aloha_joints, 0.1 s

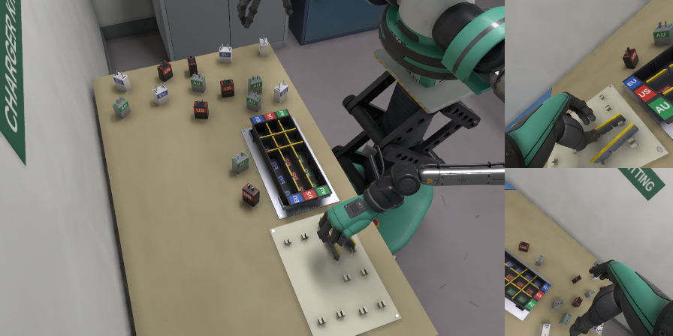R joints 116 52 -73 121 80 -97 67, 451 -128 1132, 0 0 -100, 100 0 0, 96, tips 15 -12 123, 21 106 124, 4 106 125, -13 107 122, -28 104 102. L joints 50 89 -55 119 56 -42 40, 495 353 868, 9 0 -100, -99 8 -9, 15, tips 15 -32 125, 23 -61 126, 6 -62 126, -10 -40 66, -21 -39 60. Torso joints 221. Base. Camera 857 701 1751, -24 -54 -80, -92 40 0
[0.873, 1.556, -0.968, 2.079, 0.974, -0.739, 0.701, 0.15, 0.015, -0.032, 0.125, 0.023, -0.061, 0.126, 0.006, -0.062, 0.126, -0.010, -0.040, 0.066, -0.021, -0.039, 0.060, 2.023, 0.899, -1.273, 2.113, 1.400, -1.700, 1.172, 1.00, 0.015, -0.012, 0.123, 0.021, 0.106, 0.124, 0.004, 0.106, 0.125, -0.013, 0.107, 0.122, -0.028, 0.104, 0.102, 0.221, 0.000, 0.000, 0.000]

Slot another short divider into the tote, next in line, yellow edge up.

[0.851, 1.538, -0.984, 2.079, 0.927, -0.712, 0.735, 0.15, 0.015, -0.032, 0.125, 0.023, -0.061, 0.126, 0.006, -0.062, 0.126, -0.010, -0.040, 0.066, -0.021, -0.039, 0.059, 2.023, 0.899, -1.273, 2.113, 1.400, -1.700, 1.172, 1.00, 0.015, -0.012, 0.123, 0.021, 0.106, 0.124, 0.004, 0.106, 0.125, -0.013, 0.107, 0.122, -0.028, 0.104, 0.102, 0.220, 0.000, 0.000, 0.000]
